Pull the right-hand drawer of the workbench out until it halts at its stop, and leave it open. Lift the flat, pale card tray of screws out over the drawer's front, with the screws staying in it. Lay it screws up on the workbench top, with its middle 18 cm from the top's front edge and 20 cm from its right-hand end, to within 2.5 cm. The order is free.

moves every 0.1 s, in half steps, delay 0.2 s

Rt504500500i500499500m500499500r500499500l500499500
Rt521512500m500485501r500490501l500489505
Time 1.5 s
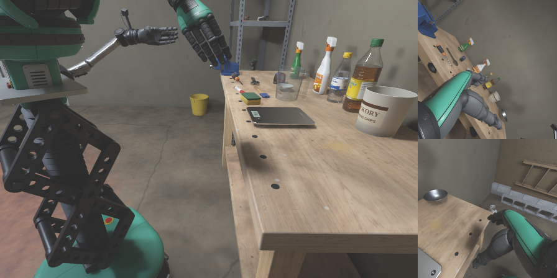C528 R506514390550586507514500401096t515488623i521606624m504606625r487607622l472604602e465437339 L452506510568488428427497432096t515512623i521394624m504394625r487393622l472396602e342551481

Rt520521502i501486504m500482501r499482503l497485507
Rt515538502i502482504m499485502r497482502l496484506
Rt508539498i503482503m499483498r497482501l497484504
Rt505539494i502482502m500483498r499482499l498484503
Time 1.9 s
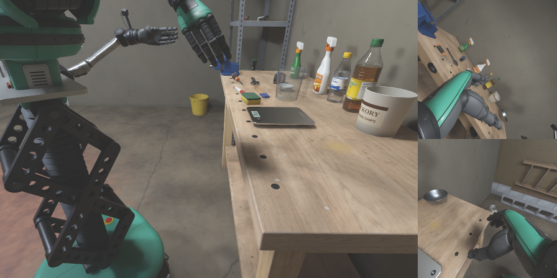C528 R507514390550586507514500401077t534502625i522598626m504592626r487594624l470593608e465437339 L452506510568488428427497432096t515512623i521394624m504394625r487393622l472396602e342551481

Rt505528492i500482500m501483497r501483498l500484502
Rt506516494i499482499m501484495r502483497l502485500
Rt506507496i498482498m501484494r502484496l505486499
Rt506503497i498483496m500485493r502484494l506486498
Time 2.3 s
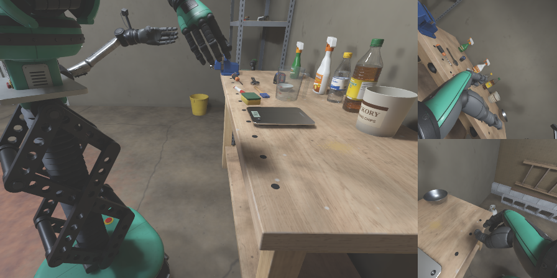C528 R507514390550586507514500401012t541546619i524574629m504572624r485572623l468572612e465437339 L452506510568488428427497432096t515512623i521394624m504394625r487393622l472396602e342551481

Rt506501498i498483495m500486492r502485493l506487497
Rt506501498m501487491r502486492l505487496
Rt506500498i499491496m501487490r502487491l505487495
Rt506501498i499494497m501489492r502487491l505488494
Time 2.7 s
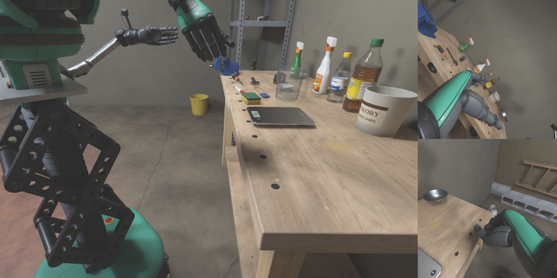C528 R506514390550586507514500401000t549551616i521552624m504553615r488552615l475555609e465437339 L452506510568488428427497432096t515512623i521394624m504394625r487393622l472396602e342551481

R506516504506500508500t506501498i500495497m500490493r501491492l504488493
R514542508513500522500t506501498i500497497r501494493l504489492
R524574511523502539500t505501497i500498497l504489491
R532600513532504553500t505501497i500497497l503492493
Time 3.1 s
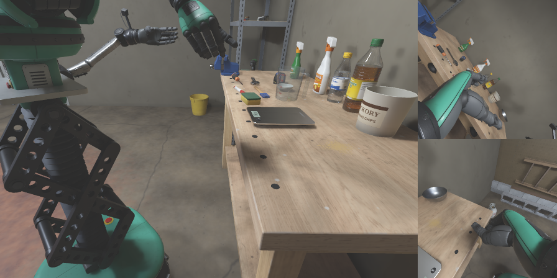C528 R507517391546588510514504401000t556552613i521544620m505539605r490537604l479539601e466438338 L452506510568488428427497432096t515512623i521394624m504394625r487393622l472396602e342551481

R534614505540508559500t505501497i500497496l504496494
R530616493546512562500t505501497i499496496l503498495
R521608477550518558500t505501497i499497496l502499496
R513598458552526550500t505501497i499497496l501499496
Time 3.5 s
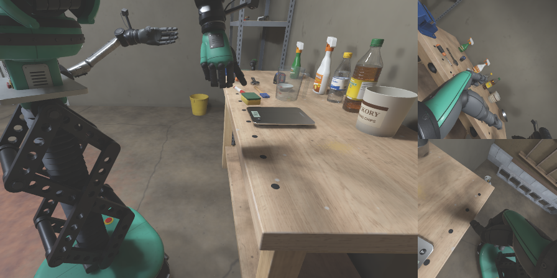C528 R513539393510594533502533406000t563553610i520540616m505537603r491535601l483530592e472453333 L452506510568488428427496432096t515512623i521394624m504394625r487393622l472396602e342551481

R502584438551538538500t505501497i499497496l501499496
R491566418549550528500t505501497i499498496l500499496
R481550413542560509500t505501496i500498496l500499496
R475538421532568493500t508503493i500498496l502501497
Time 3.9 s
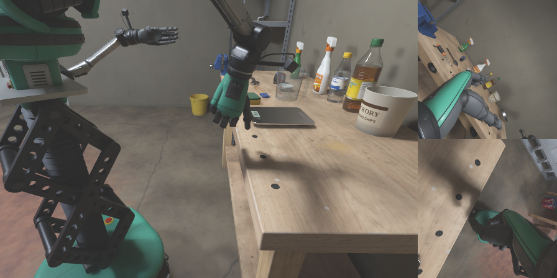C528 R515559384494573568466563430000t569554606i519537610m505537603r491535601l485528587e471462327 L452506510568488428427497432096t515512623i521394624m504394625r487393622l472396602e342551481

R474538445521570483500t510504490i501498496l503501497
R479542475511570476500t511505489i501498496l503501497
R488550504505566474500t510505488l502501497
R497556526499560474500t509506487l502502497
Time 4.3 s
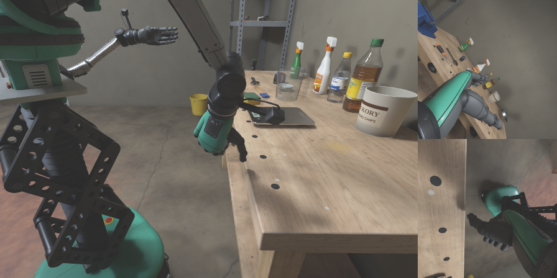C528 R512567370536555576447579469000t579558597i519534605m505537603r491535601l486527582e461456321 L452506510568488427427497432096t515512623i521394624m504394625r487393622l472396602e342551481

R505558544497550476500t508506487l502502497
R508558554499542478500t505505490l502502497e573550542
R508560558499538480500l502502497
R514568570495536480500l501502497
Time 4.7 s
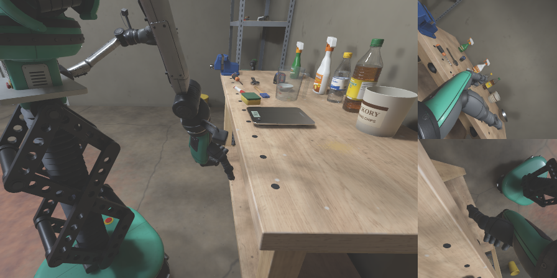C528 R514581377576542550456589492000t591565580i520533603m505537603r491535601l487528577e471462327 L452506510568488428427496432096t515512623i521394624m504394625r487393622l472396602e342551481

R519580583495538478500l501502497
R523588593495538480500l501502497
R523588601495534482500l501501496
R523582599495530484500l501501496
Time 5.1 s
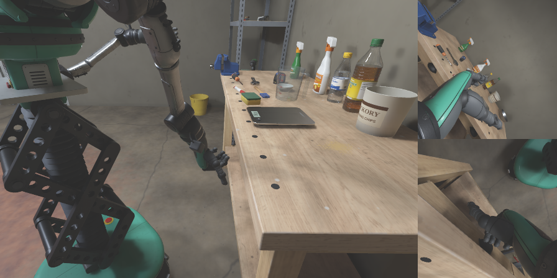C528 R518595390590532529467594498000t592567578i520533603m505537603r491535601l487529573e475485328 L452506510568488428427497432096t515512623i521394624m504394625r487393622l472396602e342551480

R523574593494526486500l500502497
R519562581496520488500l500502497
R516552567498514490500l500502497
R512538548498510492500l500502497
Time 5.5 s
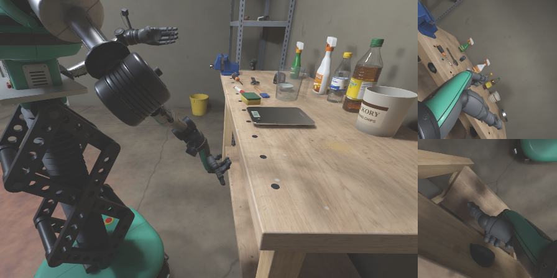C528 R524612408597522507478597500000t592567578i520533603m505537603r491535601l487530568e467525341 L452506510568488428427497432096t515512623i521394624m504394625r487393622l472396602e342551480

R509526536500508496500l500502497
R505514520500504498500l500502497
R504504508l499502497
Rl499502497
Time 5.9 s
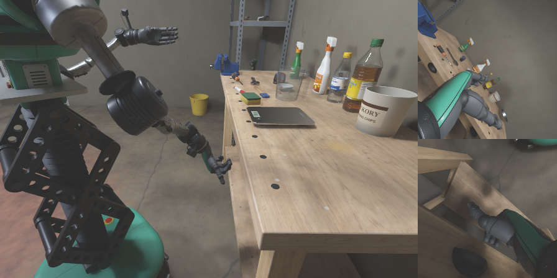C528 R526619417598518499482598500000t592567578i520533603m505537603r491535601l486532564e463538356 L452506510568488428427497432096t515512623i521394624m504394625r487393622l472396602e342551481

R500500500l499502497
Rl499502497
R514494494l499502497
R532486491l499502497
R548488494l499502497
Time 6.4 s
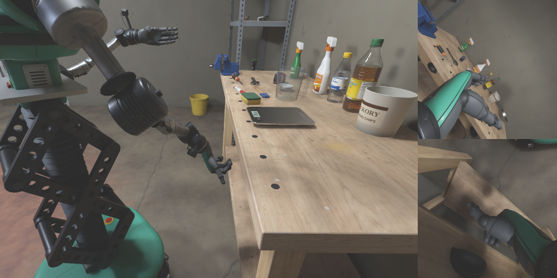C528 R527619417598517499483598500000t592567578i520533603m505537603r491535601l485536558e463538357 L452506510568488428427497432096t515512623i521394624m504394625r487393622l472396602e342551481

R556496498l498502498
R548496500l498502498
R530492501
R514484498
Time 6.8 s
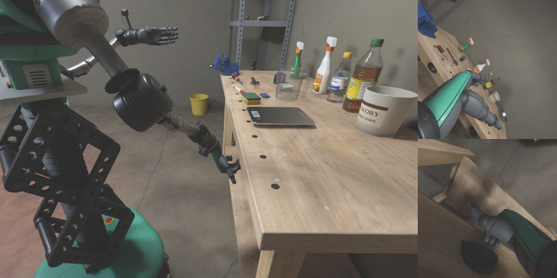C528 R538618416598517499483598500000t592567578i520533603m505537603r491535601l483539555e466537359 L452506510568488428427497432096t515512623i521394624m504394625r487393622l472396602e342551480

R504476500
R500474500
R498476500
R490484500
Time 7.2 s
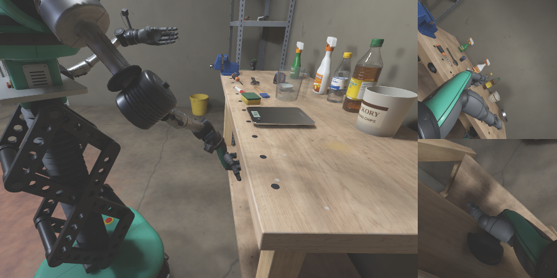C528 R540613416598517499483598500000t592567578i520533603m505537603r491535601l482539554e468535358 L452506510568488428427497432096t515512623i521394624m504394625r487393622l472396602e342551481

R480492499
R466498499
R446500500i499499498r499499499
R418502499i498497495m501499498r499497496
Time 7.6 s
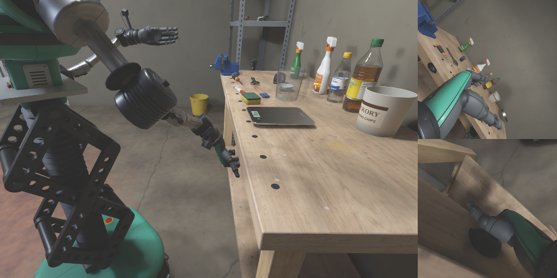C528 R538611416599517499483599500000t592567578i520534604m505537603r490537603l482539554e468534356 L452506510568488428427496432096t515512623i521394624m504394625r487393622l472396602e342551481

R394502498500498504500i498496493m501499496r499496493
R386500498500496508500i498495492m501499496r500496493
R390498498500496510500i500496494m500499499r501496494
R394498498502496514500i501496496m499500501r502497496
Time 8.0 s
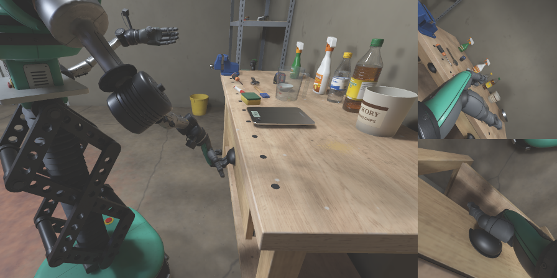C528 R522611416598519499481598500000t592567578i518533601m506536601r489536601l482539554e465535352 L452506510568488427427497432096t515512623i521394624m504394625r487393622l472396602e342551481

R394498500502494514500i502497500m499500502r502497498
R392496498500494514500i502498503r502499501
R390496498500494514500i501499503r501499502
R392496498500494514500i500501504r500500502
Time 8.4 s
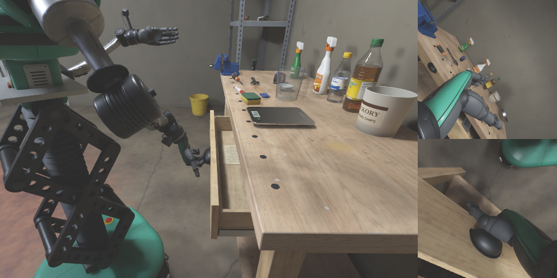C528 R501612417596528503472596499000t592567578i520532601m505536602r491535600l482539554e461535347 L453506510568488427427496432096t515512623i521394624m504394625r487393622l472396602e342551481

R396496499500496514500i499501501r499499499
R408496499500496512500i499500498m501501501r499499496
R424498499500496510500i499500496
R442498500500496508500i499499496m501501500r499497494
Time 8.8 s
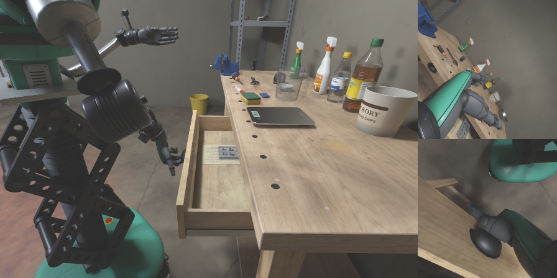C528 R480612417592538505462593498000t592567578i520535606m505536603r490537605l482539554e457537345 L452506510568488428427497432096t515512623i521394624m504394625r487393622l472396602e342551481

R456498499i498499495r500496493
R474504499500498504500i499497495m499500500r501495493
R490514500i500496495m499499500r502494493
R498522500i501497499r502495496
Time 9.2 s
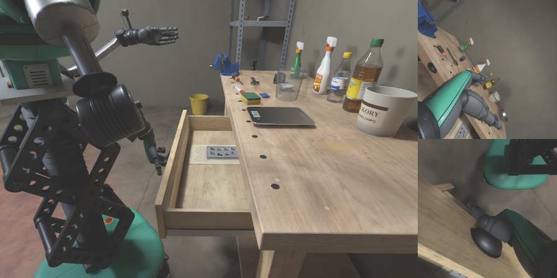C528 R470613417591542507458591497000t592567578i518534601m506537603r489537601l482539554e454538344 L452506510568488428427496432096t515512623i521394624m504394625r487393622l472396602e342551481

R496530500i501500503r502498501
R488524512i501502504r500503507
R475512527r499506508
R467494541r498504504
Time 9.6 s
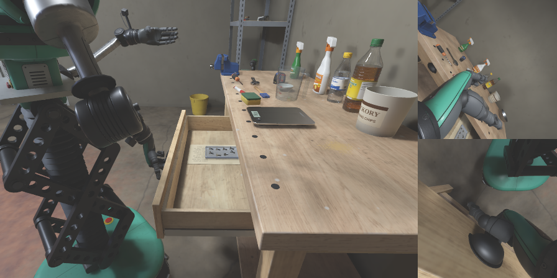C528 R468618418590543507457590497000t592567578i519532601m505536603r492532599l482539554e452541346 L452506510568488428427497432096t515512623i521394624m504394625r487393622l472396602e342551480

R462476551r499502500
R468454557
R478438559r500500499
R490430554500500498500
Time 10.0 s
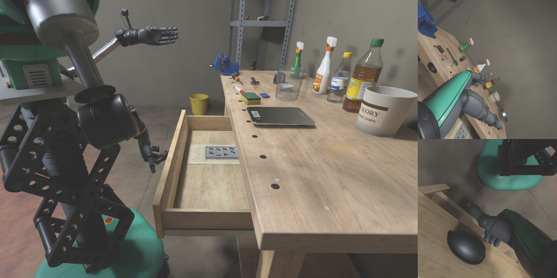C528 R461615427590543507457590496000t592567578i520533602m505536603r490536602l482539554e449545352 L452506510568488428427497432096t515512623i521394624m504394625r487393622l472396602e342551481

R497430544
R503444530
R505462520
R504482510
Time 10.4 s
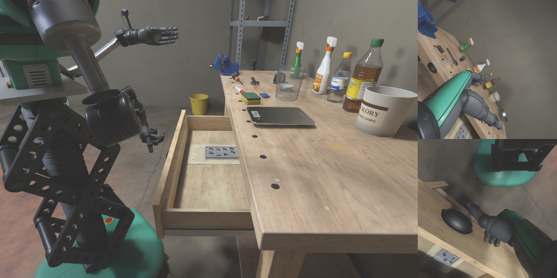C528 R459601438590543507458590497000t592567578i520533602m505536603r490536602l482539554e448548360 L452506510568488428427497432096t515512623i521394624m504394625r487393622l472396602e342551481

hold
R500498500
hold
Rt499495506i500509511m499511512r499511510l501497506
R500494512510504506500t488481523i501533522m499529519r498527518l498500534
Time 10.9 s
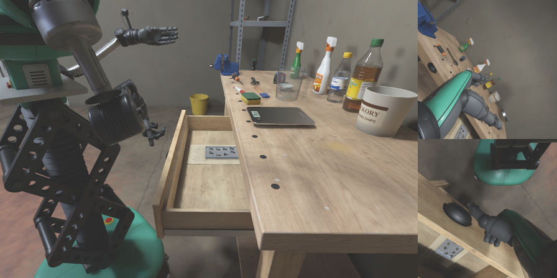C528 R460597440590542507458591497000t592567578i520533602m505536603r490536602l482539554e449548362 L452506510568488428427497432096t515512623i521394624m504394625r487393622l472396602e342551480

R501486530520510515500t469468537i501536520m499535519r498533517l491531553
R503476544529518525500t443459539i501538512m500530511r499528509l488547545
R502470552539524533500t438459524i501527503m500522504r499526503l495548522
R506466552541528537500t453467510i500523501m500520502r499525501l503533501
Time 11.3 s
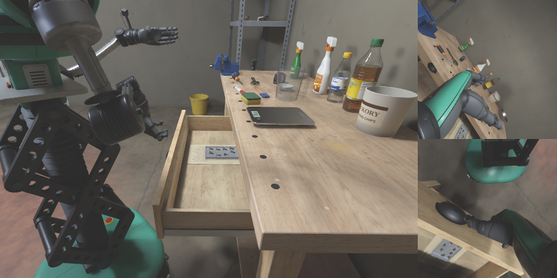C528 R460595444587548507451587508008t573543608i520565624m504566623r488564620l469546601e448548362 L452506510568488428427497432096t515512623i521394624m504394625r487393622l472396602e342551481

R512466548539532539500t476473501i500519499m500522500r500523501l502521495
R521466541537534539500t492478499i500517500m500521500r500520500l501515495e484506497
R525466533533536541500t496483498i500511499m500517499r500515500l501513494e482508497
R529468523529538543500t498490498l500508496e484506499
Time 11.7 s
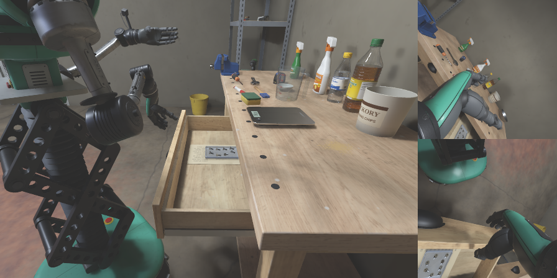C528 R462588456570571507435559549085t517497625i521598625m504597626r488597622l472596607e446549362 L452506510568488428427497432096t515512623i521394624m504394625r487393622l472396602e342551481

R536470515525540545500t499496499i500504499l500505497
R542476505521540545500
R546480498517542545500
R550486490513544544500
